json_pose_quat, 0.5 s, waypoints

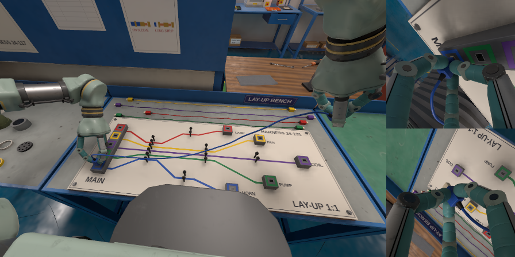R 366 -282 1122, 1 -50 -87, 0 87 -50, 10, tips 0 -8 144, 14 5 146, -15 5 146. L 326 370 883, -61 -3 -79, 79 -2 -61, 9, tips 0 7 142, 14 -4 144, -15 -5 145. Base. Camera 103 8 1340, 66 7 -75, 10 -99 0
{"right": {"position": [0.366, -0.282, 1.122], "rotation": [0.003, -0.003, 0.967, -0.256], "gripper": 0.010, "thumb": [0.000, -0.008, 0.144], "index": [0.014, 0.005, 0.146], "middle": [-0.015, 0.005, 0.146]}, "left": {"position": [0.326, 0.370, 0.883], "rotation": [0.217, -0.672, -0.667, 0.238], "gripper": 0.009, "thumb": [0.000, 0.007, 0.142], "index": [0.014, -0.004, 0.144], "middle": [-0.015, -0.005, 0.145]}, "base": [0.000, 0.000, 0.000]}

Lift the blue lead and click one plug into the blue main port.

{"right": {"position": [0.367, -0.282, 1.122], "gripper": 0.000, "thumb": [0.000, -0.004, 0.142], "index": [-0.003, 0.000, 0.137], "middle": [0.002, -0.001, 0.137]}, "left": {"position": [0.328, 0.371, 0.889], "rotation": [0.148, -0.692, -0.688, 0.160], "gripper": 0.015, "thumb": [0.000, 0.010, 0.142], "index": [0.016, -0.006, 0.145], "middle": [-0.017, -0.006, 0.145]}}
